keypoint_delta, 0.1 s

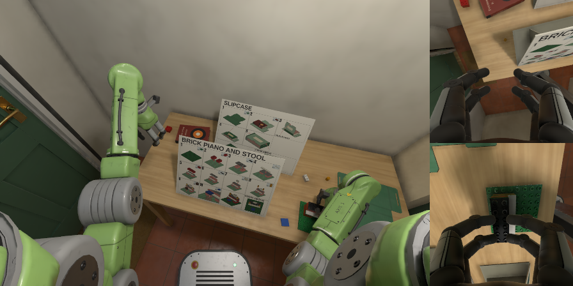R 445 792 220, 0 100 1, -36 1 -93, 16, tips 18 -16 130, 18 16 130, -18 16 130, -18 -15 130. L -237 558 417, 0 100 0, 87 0 -49, 41, tips 19 28 146, 18 -29 147, -18 -28 146, -18 28 146. Base. Head 0 55. Camera 863, 0 82 57, 100 0 0

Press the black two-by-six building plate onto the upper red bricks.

R500502502499501493502500501t500498499i500494497m500493497r500506497 L500500500496500502504500498t500499500i500500500m500500500r500500499 B500500500 E501500
